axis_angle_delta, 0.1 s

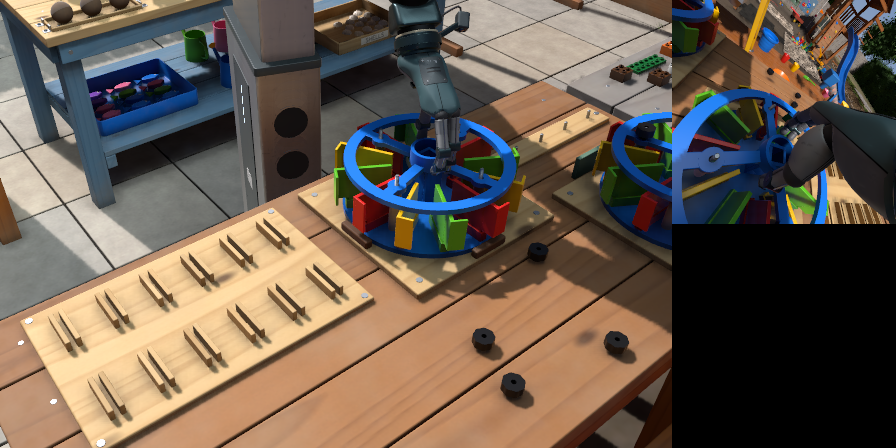R 39 -415 104, -2 0 -100, -6 -100 0, 68, tips 15 3 125, 21 86 126, 4 87 126. Base. Camera -366 -1194 680, 24 73 -64, 95 -31 0

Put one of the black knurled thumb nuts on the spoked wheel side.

position: 0.0 0.0 0.0; rotation: -0.93 -0.16 0.32 0.1; gripper: 8.1; thumb: 0.0 -0.5 0.0; index: 0.0 0.9 0.0; middle: 0.0 0.8 0.0
base: 0.0 0.0 0.0
